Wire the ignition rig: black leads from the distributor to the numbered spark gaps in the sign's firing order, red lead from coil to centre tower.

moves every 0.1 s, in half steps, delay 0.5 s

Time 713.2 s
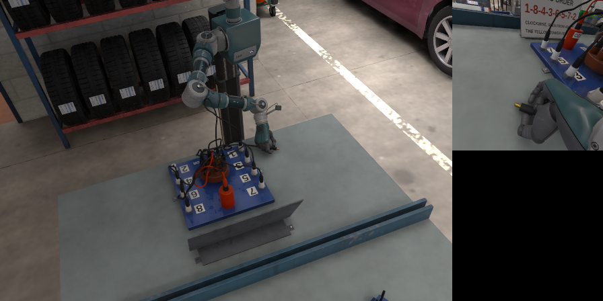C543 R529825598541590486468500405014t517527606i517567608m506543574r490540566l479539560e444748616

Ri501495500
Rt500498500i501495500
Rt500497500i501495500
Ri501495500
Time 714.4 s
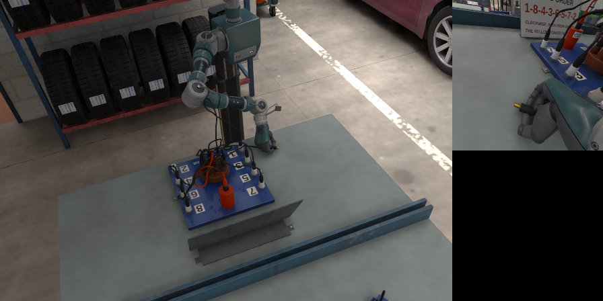C543 R529826598541590486468500405008t517527606i519557608m506543573r490540566l479539560e444748616

R500480502m500500497r500500497l500500498
R502468501i503482488m500500497r500500497l500500498
R500456502t501511494i503485491m500500497l500500498
R500444502t501506496i502489494m500500497r500501497l500501498
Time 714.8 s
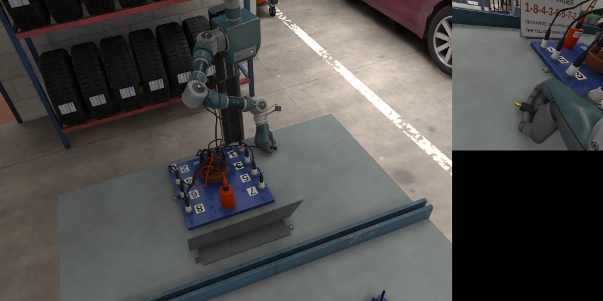C543 R529826598541590486468500405003t518532606i519557607m506544570r490540563l479539557e444748616

R500442502t501505497i502490495l500501498e487464497
R503448503m500501498
R501462504t500505496r499501499l500501499
R500480502
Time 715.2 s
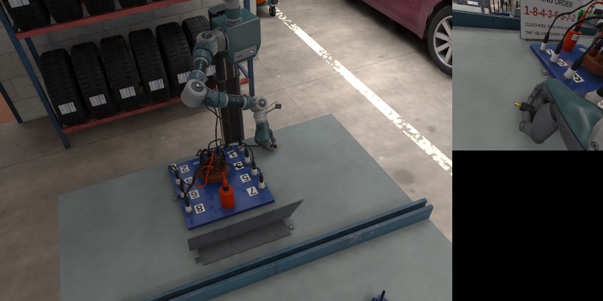C543 R529822598541590486468500405003t518533606i519557608m506544566r490540559l479540554e443747616

R500494502
Rt500505497i500489494r500502499
hold
hold
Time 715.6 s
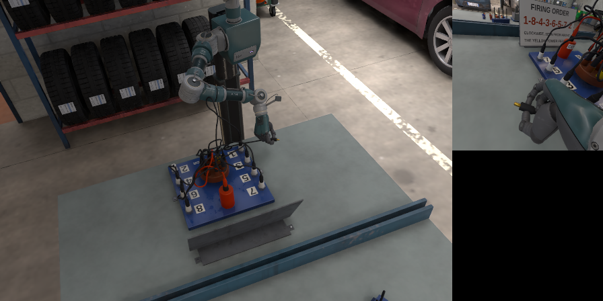C543 R529811598541590486468500405003t518532607i520558609m506544563r491541557l479541551e441741615

hold
hold
R486486510500498500500
R468472521501496498500
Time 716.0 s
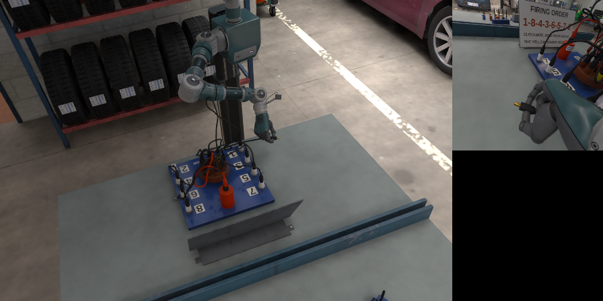C543 R529810598541590486468500405004t518532607i519558609m506545563r490542556l478542551e441740615

R444466531505486495500
R427470539508474492500
R416472542508466490500t500506496i503488493e358476559
R414472545505462488500
R416474544502462485500
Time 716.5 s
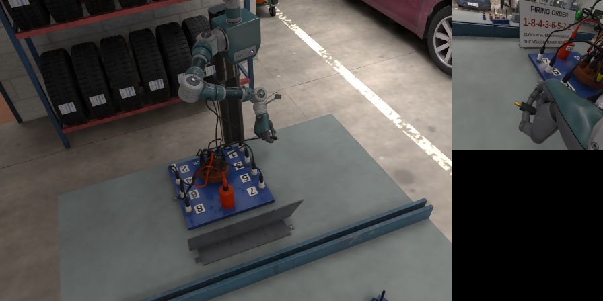C543 R528809599541590486469500405004t518532607i518558609m506545563r490543556l478542551e440740615

R418474544500462484500t500508495i498487491
R422474541496464483500t501506497i496489493
R425474538492464484500t502507496i498487492
R428474533487468483500t502506497i501488493m500501500
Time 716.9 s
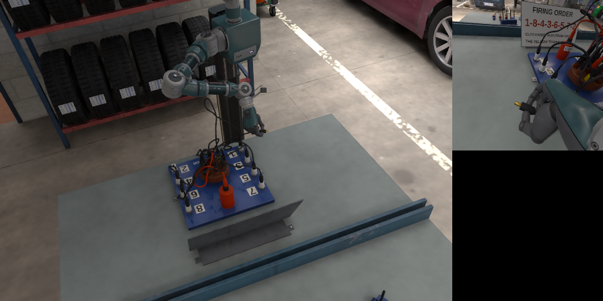C543 R515803606547588496483505402004t518532607i519558609m506545563r490543556l478542551e418736623

R429472530481470482500
R430470526475474482500t500508495i503487492
R431470522469478485500t500507496
R436472516465482490500t500508495
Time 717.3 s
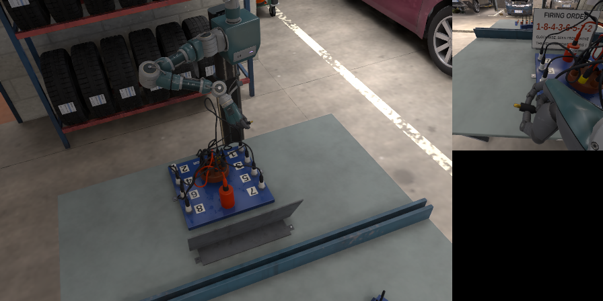C543 R498798614555583509510505401003t517533606i519558609m506545563r490543556l478542551e390735645

R443476510463484493500t500507496
R450480505462486495500t499505497i502489494
R455484501463486499500t500507496i503487492
R458486498461488502500t499505497i502489494
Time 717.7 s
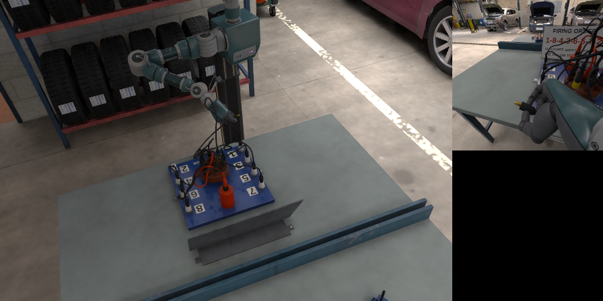C543 R483792620562577512530490405004t519532607i518558609m506545562r490543556l478542551e375735673

R462488495462488504500
R465488492462490505500
R466490490463490509500i502489493
R468492488462490514500
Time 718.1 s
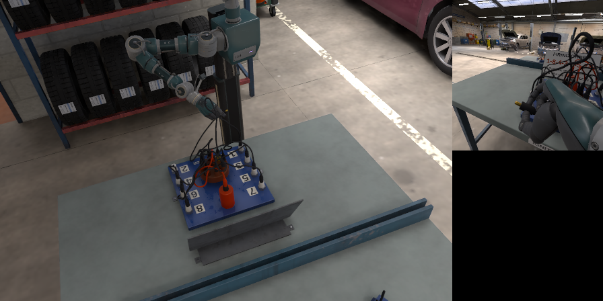C543 R471787622565576499539465415004t519532607i518558609m506545562r490543556l478542551e372724688

R470492487463490516500
R471494485465490515500
R471496483465490515500
R472498480465488515500
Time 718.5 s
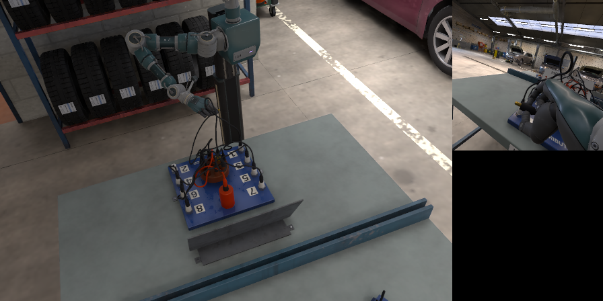C543 R462784620564575484547446430004t518532607i518558609m506545562r490543556l478542551e372722696

R472498480465488517500
R472498480467488517500
R472498478467486517500
R471500476468486519500
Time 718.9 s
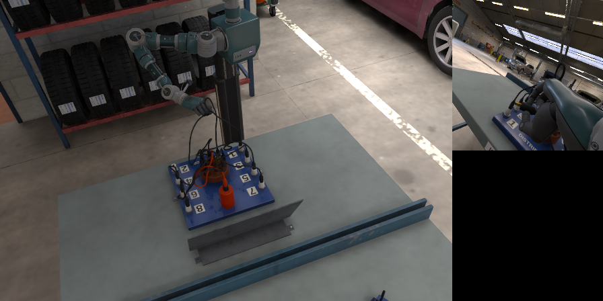C543 R455782617558575469557435449004t518532607i518558609m506545562r490543556l478542551e372722700

R471502474466486519500
R470504472468486519500
R468506471468486519500
R467508469468484519500
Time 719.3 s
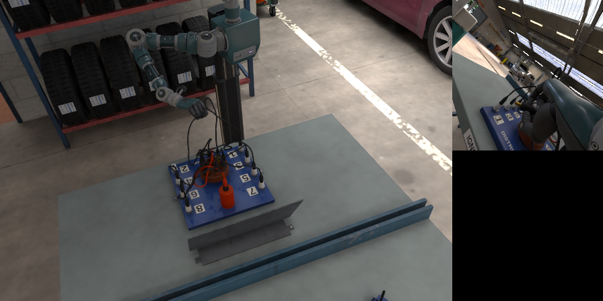C543 R449782613552573455568433471004t518532607i518558609m506545562r490543556l478542551e372723700

R467508467468484519500
R464510466468484521500
R463510462468484521500
R461512460470482520500
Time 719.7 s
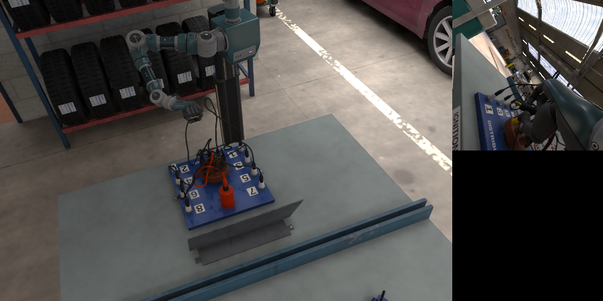C543 R442782607548567444578438493004t518532607i518558609m506545562r490543556l478542551e371724698

R461514458470482520500
R460516455470482520500
R461518452470482520500
R460520448470482520500
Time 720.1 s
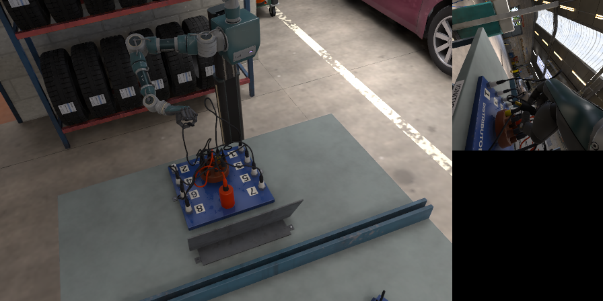C543 R435783600546560435585450515004t518532607i518558609m506545562r490543556l478542551e371727694

R460522446470484520500
R462526440470482520500
R465530437470482520500t499506497i503488493
R475530434476486519500
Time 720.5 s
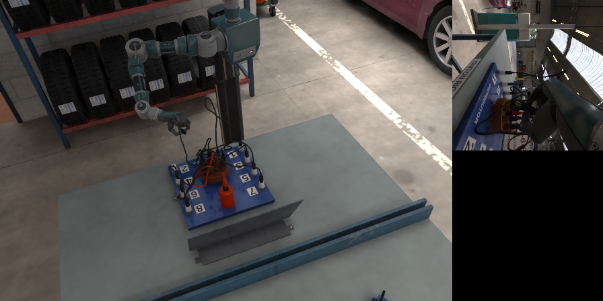C543 R426785591547552429588467535004t518532607i518558609m506545562r490543556l478542551e372729686

R486530437483490515500t499508495i502486491
R500526451t501506496i497489493
R508520465497498503500t503508496i497488493
R508510483t503505497i500490494
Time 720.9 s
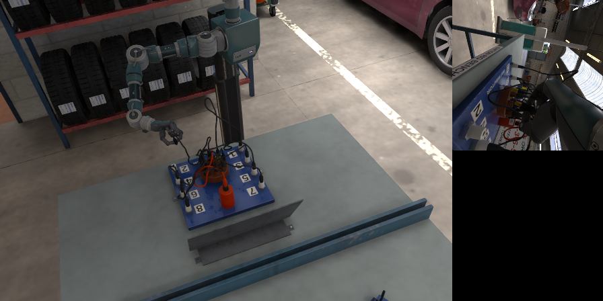C543 R418790580550543425586488550004t518532607i518558609m506545562r490543556l478542551e375732674

hold
hold
hold
hold
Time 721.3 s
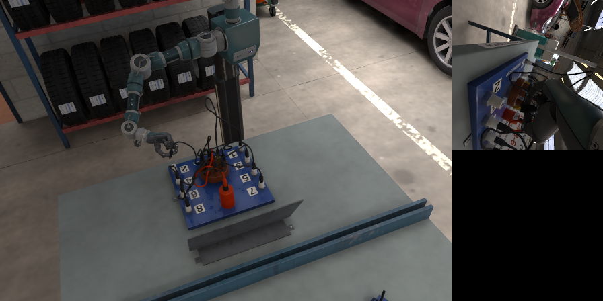C543 R415796567552538424582504558003t515533607i521557608m506546562r490543556l478542551e381735659

hold
hold
hold
hold
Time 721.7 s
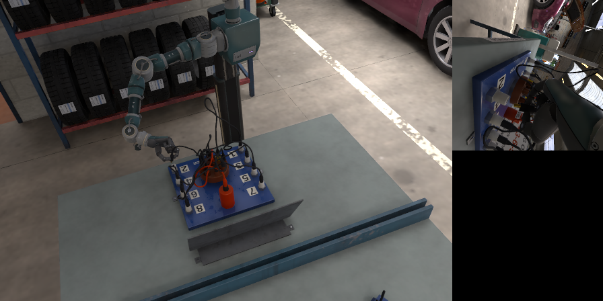C543 R415797564552538424581504558004t517532607i521558609m506546562r490543556l478542551e382736656

R503498503500500494500
R502498501501500487500
R500498502503500481500
R500500500504500476500
R500500500504500474500t503505497i499489494
R500502502502500477500
R501502504502500483500
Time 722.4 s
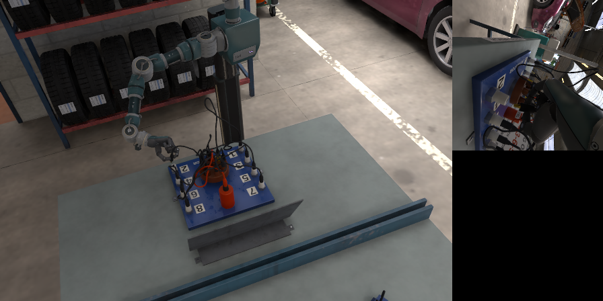C543 R416797564553538424582503558004t517532607i521558609m506546562r490543556l478542551e383736656

R501502504501500487500
hold
hold
hold
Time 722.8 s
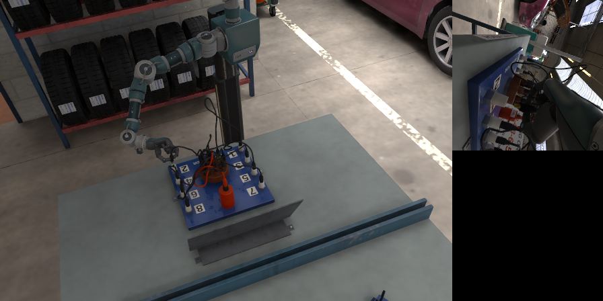C543 R416797564558531425581489558004t517532607i521558609m506546562r490543556l478542551e386738650

hold
Rt500506496i502490495
R503498505499502502500
R503498505496500507500
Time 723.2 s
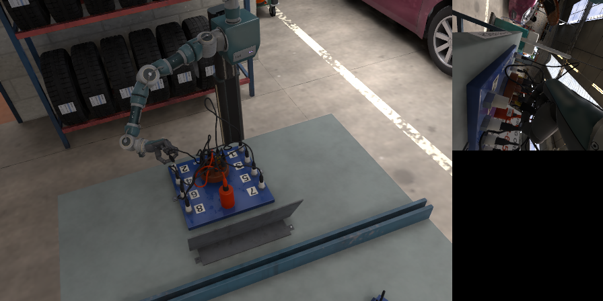C543 R415798564561526425579481558005t519532607i518557608m506546562r490543556l478542551e389741647

R503500505491500513500
R503502505486500516500
R503502505484500519500
R501502506484500519500
R503502503487500516500
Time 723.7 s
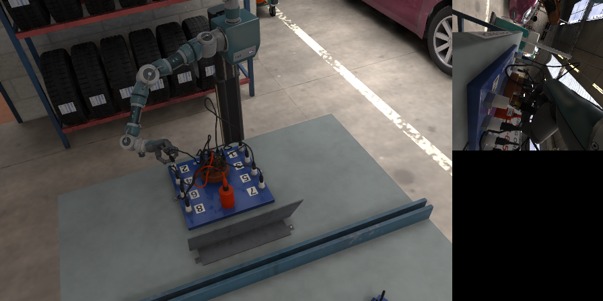C543 R416798564560526425580482558004t519532607i518558609m506546562r490543556l478542551e389740647

R501504504491500513500
R503502503494500508500
hold
Rt499506496i502490494
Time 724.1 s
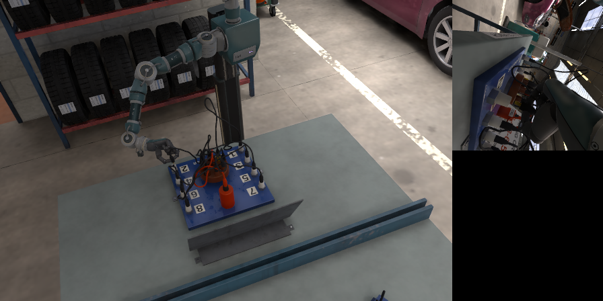C543 R416799564557526422581497559004t519532607i518558609m506546562r490543556l478542551e386738650

hold
hold
hold
hold
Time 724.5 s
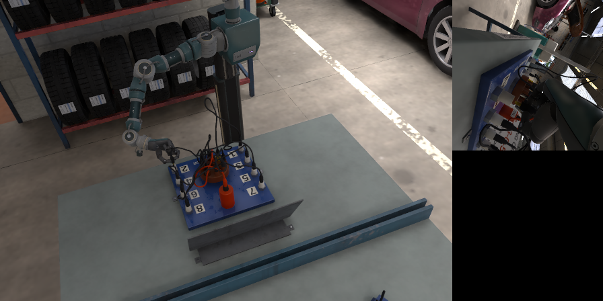C543 R416800564555525421581506558004t519532607i518558609m506546562r490543556l478542551e385737653

R500496502504500499500
R500496502507500496500
R500496500507500496500
R500500502507500496500
